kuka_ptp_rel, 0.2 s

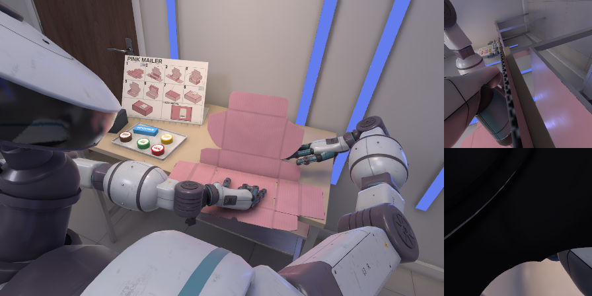R joints 97 30 -44 43 102 -99 -92, 872 -285 822, -4 23 -97, -18 96 23, 35, tips 72 128 91, 38 178 119, 6 189 126. L joints 86 35 -85 122 -14 -50 -2, 691 -91 812, 95 2 -32, -3 100 -2, 77, tips 19 10 152, 22 -122 155, 8 -55 93. Torso joints 352. Base. Camera 43 -249 1445, 76 30 -58, 39 -92 4

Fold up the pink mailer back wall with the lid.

R: GRIP(35.0)
L: GRIP(62.1)
L: SET_index({index_x 0.0, index_y -1.1, index_z -0.1})
